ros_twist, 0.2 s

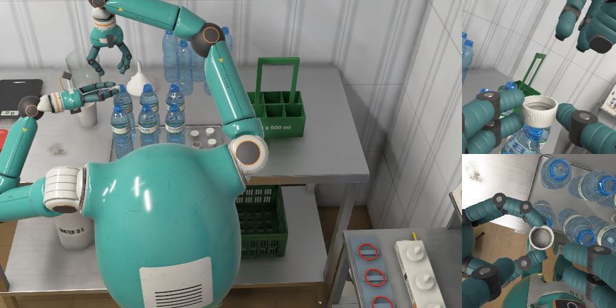R 376 94 372, -1 1 -100, 18 -98 -1, 40, tips 0 -29 145, 12 28 146, -12 28 146. L 375 101 295, 17 -98 0, -90 -16 42, 25, tips 0 22 145, 12 -20 146, -12 -20 147. Base. Camera -1000 69 1384, 68 -17 -71, -21 -98 3

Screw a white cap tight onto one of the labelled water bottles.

right_twist: {linear: {x: -0.002, y: 0.000, z: 0.000}, angular: {x: 0.00, y: 0.00, z: 0.00}}
right_gripper: {position: 0.040}
right_thumb: {thumb_x: 0.000, thumb_y: 0.000, thumb_z: 0.000}
right_index: {index_x: 0.000, index_y: 0.000, index_z: 0.000}
right_middle: {middle_x: 0.000, middle_y: 0.000, middle_z: 0.000}
left_twist: {linear: {x: -0.003, y: -0.001, z: 0.001}, angular: {x: -0.33, y: 1.91, z: -0.02}}
left_gripper: {position: 0.011}
left_thumb: {thumb_x: 0.000, thumb_y: 0.000, thumb_z: 0.000}
left_index: {index_x: 0.000, index_y: 0.000, index_z: 0.000}
left_middle: {middle_x: 0.000, middle_y: 0.000, middle_z: 0.000}
cmd_vel: {linear: {x: 0.000, y: 0.000}, angular: {z: 0.00}}
